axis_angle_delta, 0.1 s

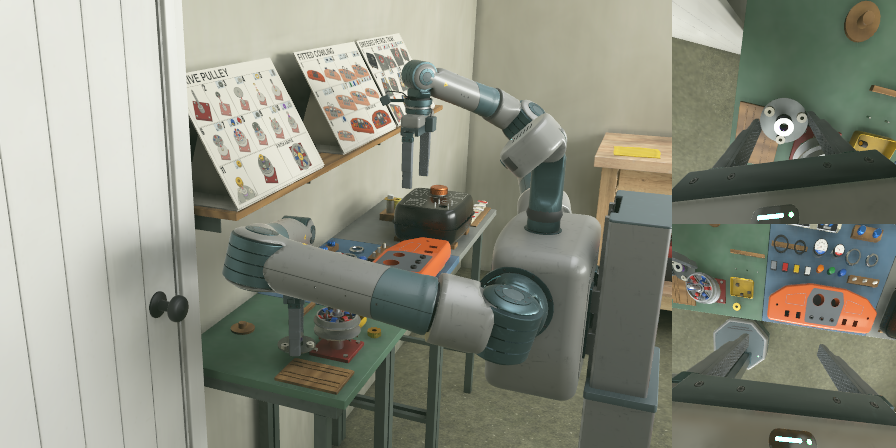R 432 -403 1155, 0 0 -100, 0 -100 0, 128. L 571 10 856, 1 0 -100, 38 -93 1, 87. Camera -115 1371 1632, 38 -87 -31, -92 -40 0

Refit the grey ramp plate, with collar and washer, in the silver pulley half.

right position: 0.0 -0.1 0.0; rotation: -0.64 -0.76 -0.09 0.1
left position: -1.3 0.9 3.4; rotation: 0.18 0.42 0.89 1.7; gripper: 7.7
